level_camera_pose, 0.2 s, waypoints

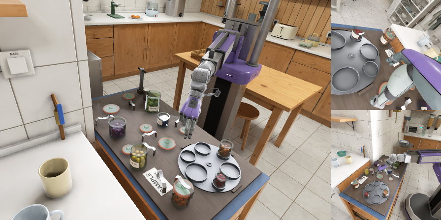R 172 541 713, 1 100 0, -32 1 -95, 93, tips 15 -9 122, 24 103 119, 7 104 123, -8 32 78, -18 32 70. Base. Camera 674, 6 54 84, 99 -11 0
R543635428501600500468501405093t500500500i500500500m500500500r500500500l500500500 B500500500

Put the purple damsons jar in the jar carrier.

R529635431500600500464500407093i500500501r500500499
